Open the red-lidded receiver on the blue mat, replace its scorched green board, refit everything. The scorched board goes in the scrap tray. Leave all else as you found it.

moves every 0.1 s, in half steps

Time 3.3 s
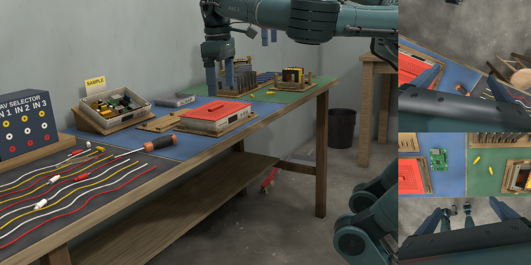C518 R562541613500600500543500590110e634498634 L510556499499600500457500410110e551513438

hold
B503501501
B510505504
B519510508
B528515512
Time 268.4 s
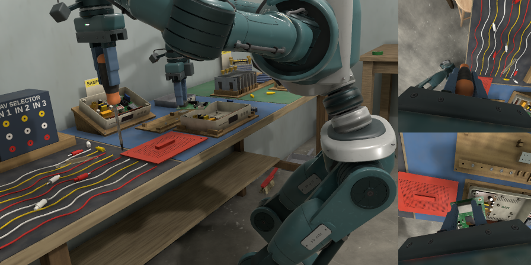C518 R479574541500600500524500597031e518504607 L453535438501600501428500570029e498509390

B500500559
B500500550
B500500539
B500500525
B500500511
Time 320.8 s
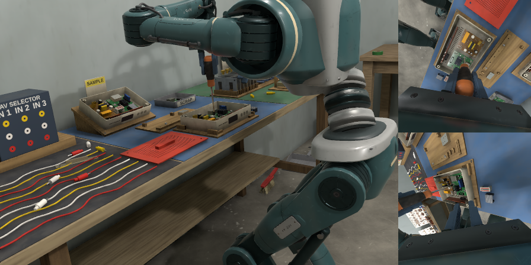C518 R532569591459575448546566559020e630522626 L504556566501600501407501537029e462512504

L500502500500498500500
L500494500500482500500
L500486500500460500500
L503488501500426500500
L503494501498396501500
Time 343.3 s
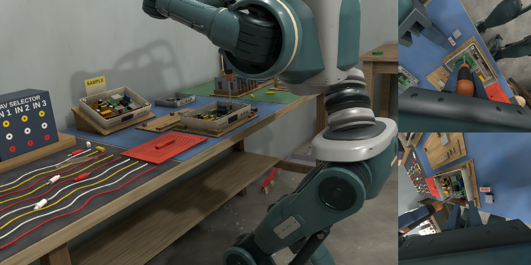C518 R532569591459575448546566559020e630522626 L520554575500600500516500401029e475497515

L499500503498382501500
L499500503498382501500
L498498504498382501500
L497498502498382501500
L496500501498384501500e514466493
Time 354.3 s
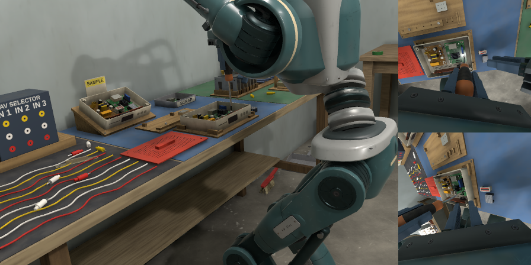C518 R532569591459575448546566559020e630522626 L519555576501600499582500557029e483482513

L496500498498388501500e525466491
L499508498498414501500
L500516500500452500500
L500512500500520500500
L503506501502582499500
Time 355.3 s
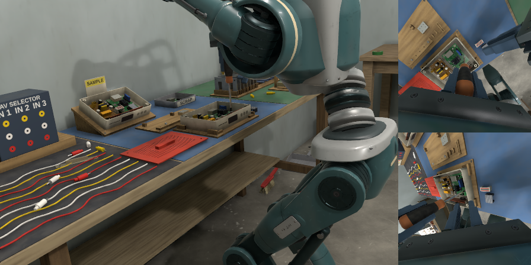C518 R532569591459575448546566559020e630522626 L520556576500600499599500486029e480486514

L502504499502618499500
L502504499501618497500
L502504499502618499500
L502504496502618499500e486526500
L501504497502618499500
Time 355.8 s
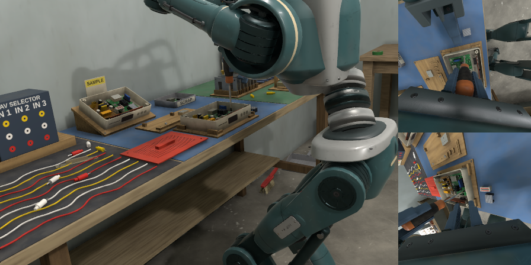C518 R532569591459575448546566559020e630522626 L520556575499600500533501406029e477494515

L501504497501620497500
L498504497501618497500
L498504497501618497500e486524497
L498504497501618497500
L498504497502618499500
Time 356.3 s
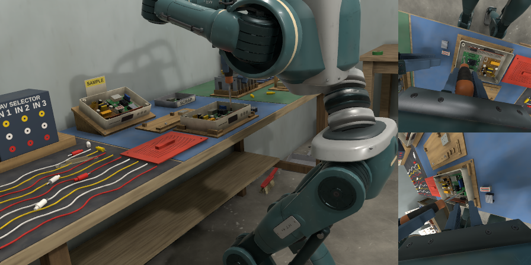C518 R532569591459575448546566559020e630522626 L520556574499600501431500428029e473500515

L496504498502618499500
L497504499501618497500
L497504499501618497500
L497504499502618499500e496516501
L497504499501610497500
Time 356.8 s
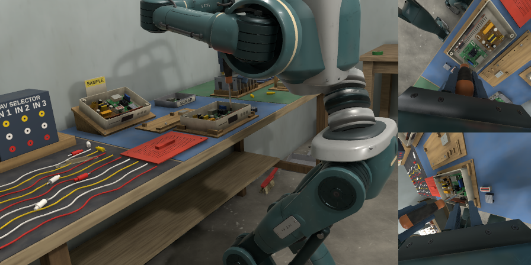C518 R532569591459575448546566559020e630522626 L519556574500600502404500528029e471506515

L498504501501570497500
L500504500499526498500
hold
hold
L500494500499484498500
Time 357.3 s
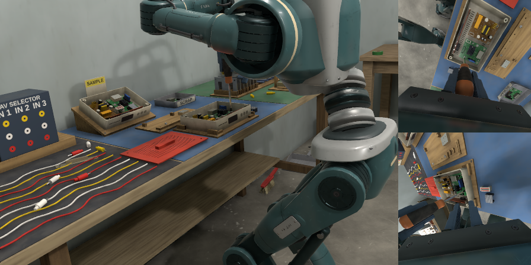C518 R532569591459575448546566559020e630522626 L519556574501600501411500545029e471507515

L502486499499460498500
L502488499500428500500
L502494499498404501500
L503498501498394501500
L503500501498392501500
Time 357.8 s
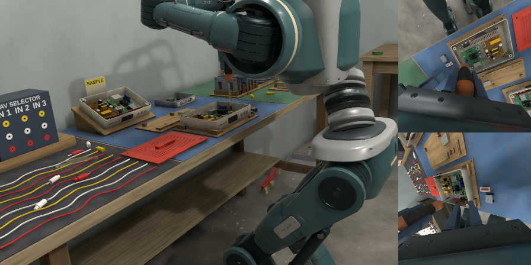C518 R532569591459575448546566559020e630522626 L520555574500600501405501467029e472503515

L503500501500390500500e506478498
L503500501500390500500
L502500503499390498500
L502500503497390499500e512474499
L501498504498392501500
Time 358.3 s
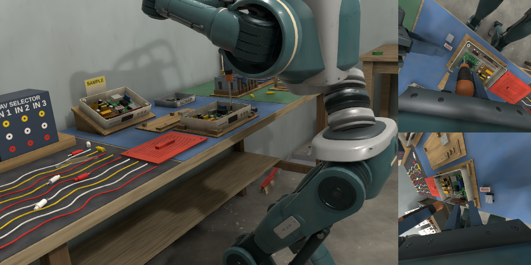C518 R532569591459575448546566559020e630522626 L520555575500600501481501402029e474497515

L501498504498392501500
L499500503498390501500
L499500503498390501500
L499500503500392500500
L498500501498396501500e514472496
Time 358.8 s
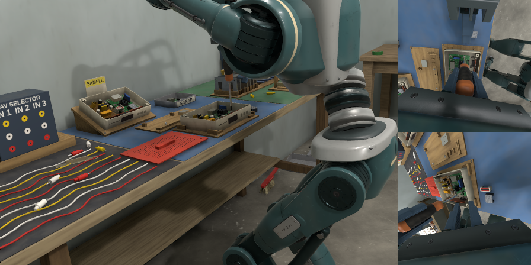C518 R532569591459575448546566559020e630522626 L520555575500600500574500433029e477491515

L498510501498416501500
L499516503500452500500
L500512500500518500500
L502504499502576499500
L501504497502602499500
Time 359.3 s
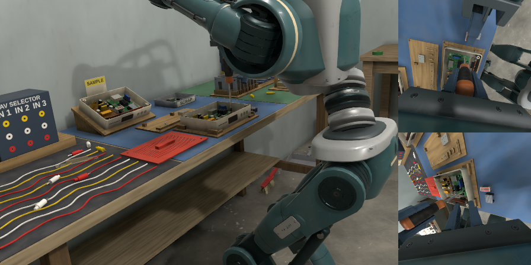C518 R532569591459575448546566559020e630522626 L520556575499600500570500429029e478491515

L501504497502608499500
L501504497502610499500e488522501
L501504497502610499500
L501504497502610499500
L498504497502602499500
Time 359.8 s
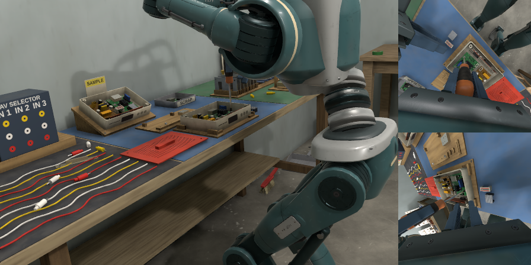C518 R532569591459575448546566559020e630522626 L520557575499600501477500403029e475497515

L499504498502564499500
L500504500502524499500
hold
hold
L500504500502540499500
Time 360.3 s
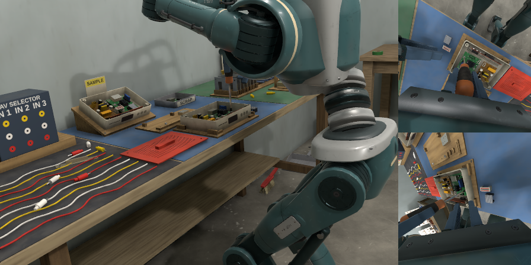C518 R532569591459575448546566559020e630522626 L520557574499600501456500410029e474499515

L499504498502576499500
L499504498502588499500
L499504498502584499500e491516497
L499504498502556499500
hold
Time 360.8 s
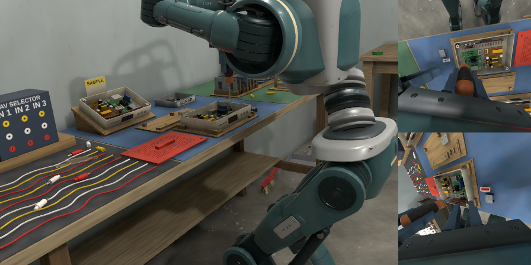C518 R532569591459575448546566559020e630522626 L520557574500600502413501451029e472502515

hold
hold
R502504499506500494500 L500504500499500498500
R506510498512500489505 L501500502499494498500
R509516496521500484500 L500492500
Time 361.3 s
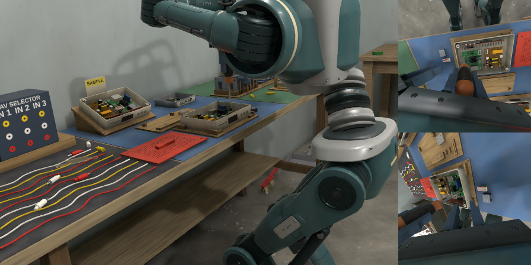C518 R533571590463580453550560563025e629522626 L520556574500600501414500449029e473502515

R511520495527500479503 L500476500502496499500
R511522495531500477500 L500456500502486499500
R514524496529500476503 L497440499500472500500
R515522497529500476500e444482513 L486430486498464501500
R514522496529500476503e440478514 L470430469498458501500e489454462
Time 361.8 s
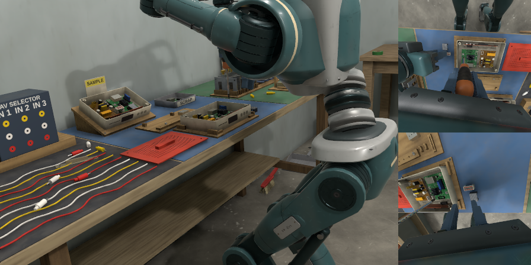C518 R536576589481595476559531574031e617519630 L519544573500600502425501434029e473496513

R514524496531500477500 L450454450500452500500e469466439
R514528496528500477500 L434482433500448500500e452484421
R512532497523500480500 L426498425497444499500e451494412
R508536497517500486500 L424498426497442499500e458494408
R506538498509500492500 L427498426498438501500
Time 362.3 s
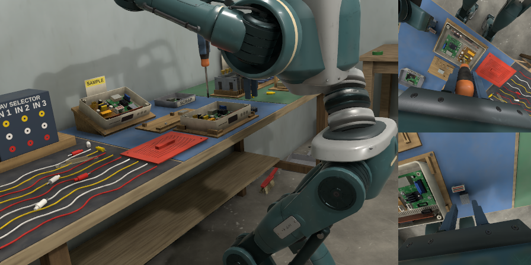C518 R540585588500600500562500578034e600517632 L499538553500600501473501404029e462490491

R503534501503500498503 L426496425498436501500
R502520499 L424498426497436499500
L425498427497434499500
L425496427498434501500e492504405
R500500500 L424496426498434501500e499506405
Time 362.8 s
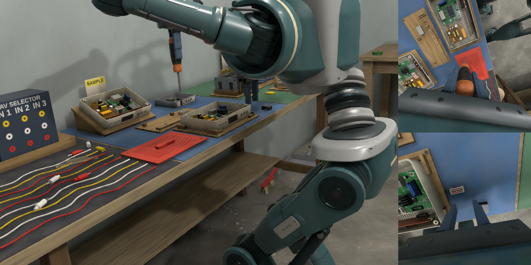C518 R540589588500600501563499578037e599519632 L478537532500600501535501406029e456492464

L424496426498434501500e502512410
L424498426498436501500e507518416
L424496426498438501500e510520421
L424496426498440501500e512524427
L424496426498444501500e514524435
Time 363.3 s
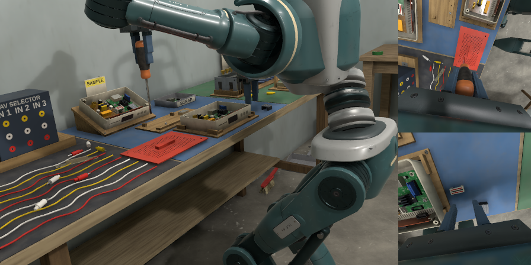C518 R540589588500600501563499578037e599519632 L457536512500600500582500443029e458497440

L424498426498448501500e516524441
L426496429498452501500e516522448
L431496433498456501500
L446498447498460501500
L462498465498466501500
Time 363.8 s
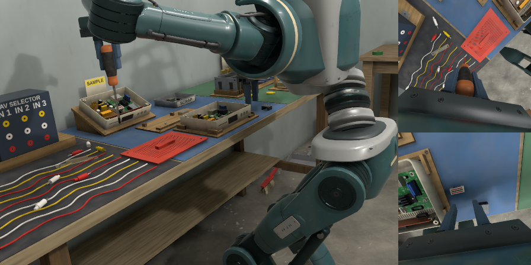C518 R540589588500600501563499578037e599519632 L440535494500600499598500482029e462503427

L482498483498482501500
hold
L500500500
L500500500500500500500
R503498501
R512484504
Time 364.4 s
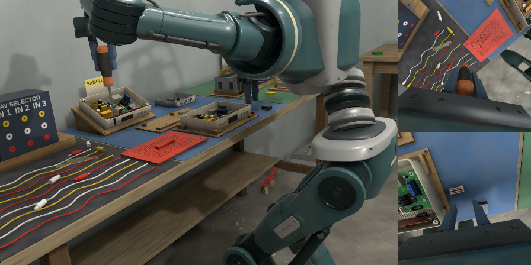C518 R540588588500600501563499578037e599519632 L438535493500600499599500488029e463504426

R526472507500504500500
R552480513500508500500
R570498518500510500500
R553516515500508500500
R526524507
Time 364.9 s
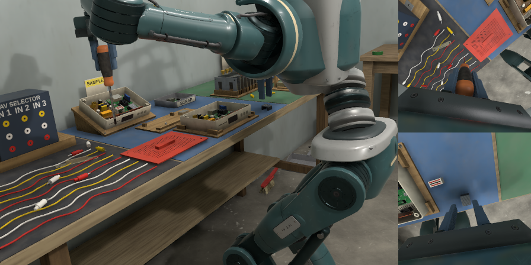C518 R553587592500600501568500574037e616520630 L438535493500600499599500488029e463504426

R508518502501502497500
hold
R500500500500500500500
hold
R500502500
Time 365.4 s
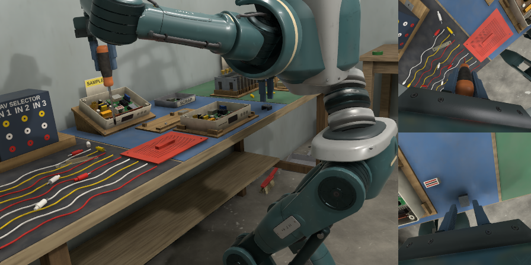C518 R554589592501600501568499573037e617521630 L438535493500600499599500487029e463504426

R498514501
R497528499498498501500
R499530498
R502526499
R500514500
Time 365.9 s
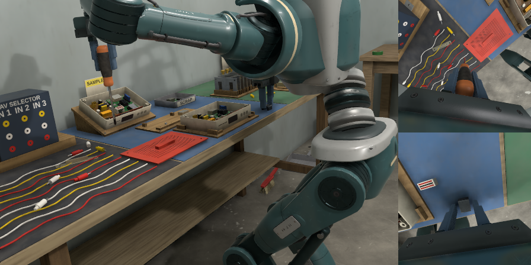C518 R554595592500600500567500574037e616523630 L438535493500600499599500487029e463504426

hold
R500500500
R500500500500500500463
hold
hold
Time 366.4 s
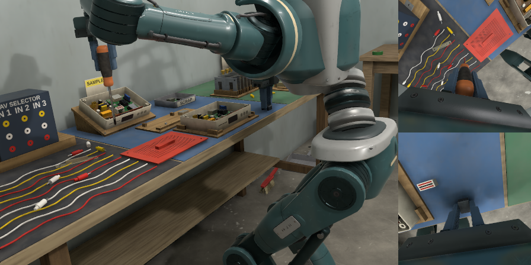C518 R554595592500600500567500574024e616523630 L438535493500600499599500487029e463504426

hold
hold
hold
R500486500
R500468500
R497446499e509474499
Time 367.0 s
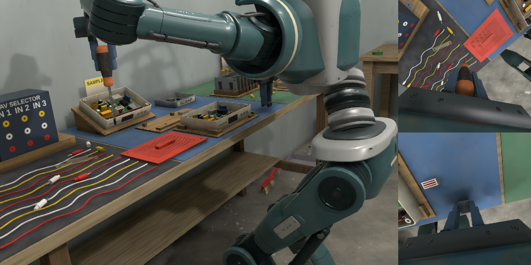C518 R554592592500600500567500574023e617522630 L438535493500600499599500487029e463504426

R491432494
R467446472500498500500
R442470452500496500500
R428488442502496499500
R424498440500496500500e371482497
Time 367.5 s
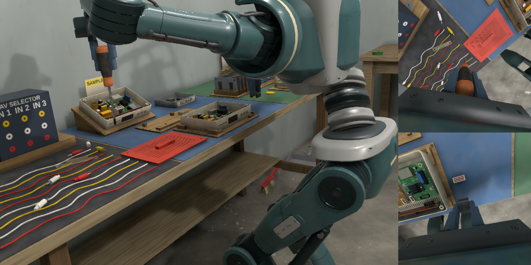C518 R540580581501600501565499576023e598515632 L438535493500600499599500488029e463504426

R423500438500496500500e376482487
R425502437500496500500
R430508441500496500500
R438514450498496501500
R463524469
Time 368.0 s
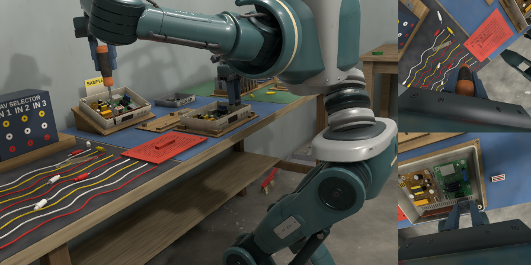C518 R522583566501600501562499578023e567514625 L438535493500600499599500487029e463504427

R488530489
R499520498
hold
hold
R500510500
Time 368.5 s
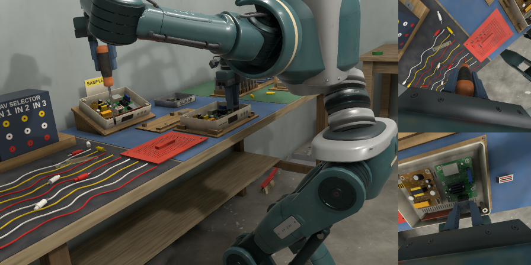C518 R521586565500600501562499578023e565517625 L438535493500600499599500487029e463504426

R500520500
R499524498
R499520498
R500512500
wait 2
R501514502
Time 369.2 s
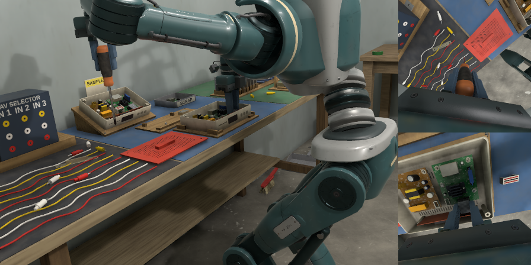C518 R521590565500600501562499578023e564519624 L438535493500600499599500487029e463504426

R501522502
R501526502
R501532502
R501534502
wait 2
R501524502
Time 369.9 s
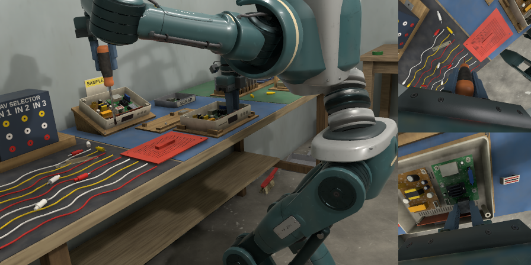C518 R521590565500600501562500578023e564519624 L439535492500600499599500487029e463504426

R501516502
R501510502
R501506502
R501502502
R501500502
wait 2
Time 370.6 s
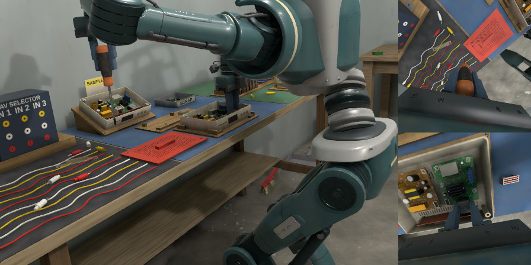C518 R521590565500600500562500578023e564519624 L438535493500600499599500487029e463504427

R500500500500500500513
hold
hold
hold
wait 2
R500476500e503480501
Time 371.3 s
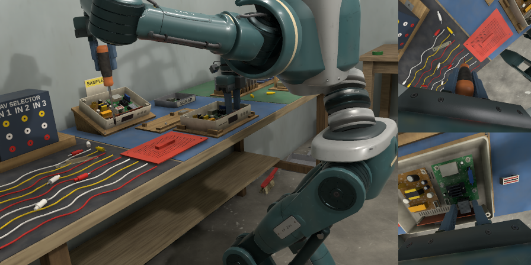C518 R521590565500600500562500578036e564519624 L438535493500600499599500487029e463504427

R502452506500500500503e512464504
R514456536
R528472568
R539486587
R538498590502500499504
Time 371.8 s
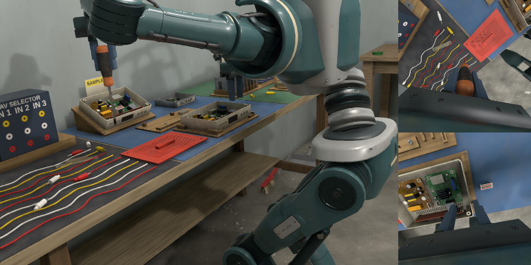C518 R526581578500600500562500578039e580514630 L438535493500600499599500487029e463504426

R533516579
R525528563
R516536535
R505536511
R500524500
